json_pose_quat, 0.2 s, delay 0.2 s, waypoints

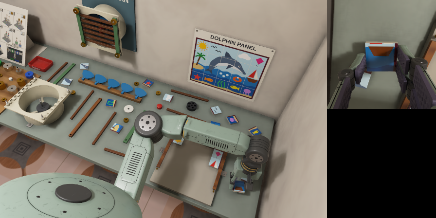R 622 -299 57, 0 -1 -100, -27 96 -1, 44. Base. Camera 49 -200 1040, 60 25 -76, 42 -91 4
{"arm": {"position": [0.622, -0.299, 0.057], "rotation": [0.002, -0.136, 0.991, -0.003], "gripper": 0.044}, "base": [0.000, 0.000, 0.000]}

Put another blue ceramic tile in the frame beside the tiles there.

{"arm": {"position": [0.627, -0.266, 0.071], "rotation": [0.000, -0.476, 0.880, -0.002], "gripper": 0.039}}
